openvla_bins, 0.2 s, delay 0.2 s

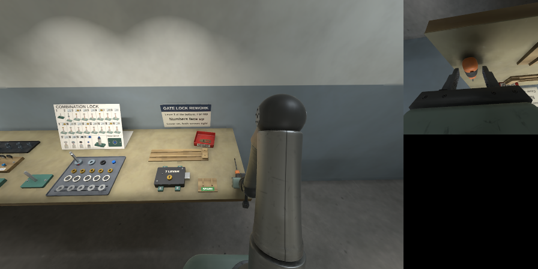R 205 249 816, 2 17 98, -100 -2 3, 55. Camera 750, 0 -76 -65

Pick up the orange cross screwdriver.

128 128 128 128 128 127 52
